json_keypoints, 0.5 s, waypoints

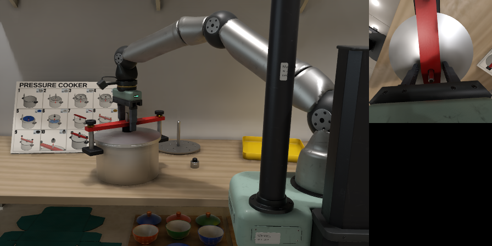R 478 523 173, 0 0 -100, 76 65 0, 58. Base. Camera -830 323 498, 97 1 -23, 1 -100 2
{"arm": {"points": [478.4, 523.4, 293.1, 448.9, 497.9, 173.2, 507.9, 548.1, 173.0]}, "base": [0.0, 0.0, 0.000]}

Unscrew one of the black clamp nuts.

{"arm": {"points": [487.5, 511.2, 357.6, 452.9, 507.3, 237.6, 522.5, 514.9, 237.7]}, "base": [-0.4, 0.0, 0.000]}
